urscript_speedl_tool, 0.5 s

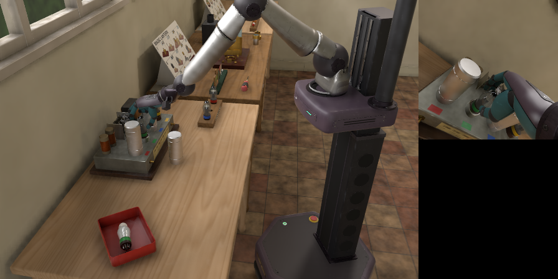R -269 691 1240, -30 95 11, -94 -31 16, 40, tips 15 19 124, 25 72 125, 5 76 126, -10 42 57, -22 41 52. Base. Camera 1641, -1 53 85, 100 2 0

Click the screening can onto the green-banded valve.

speedl(in_tool([-0.002, -0.014, -0.099, 0.00, 0.03, -0.04]), a=5)
rq_move(27)
set_thumb([0.000, -0.023, 0.001])
set_index([-0.004, 0.028, 0.000])
set_middle([0.002, 0.023, 0.001])
set_ring([0.000, 0.001, 0.012])
set_little([0.000, -0.001, 0.009])
set_base([0.000, 0.000, 0.000])
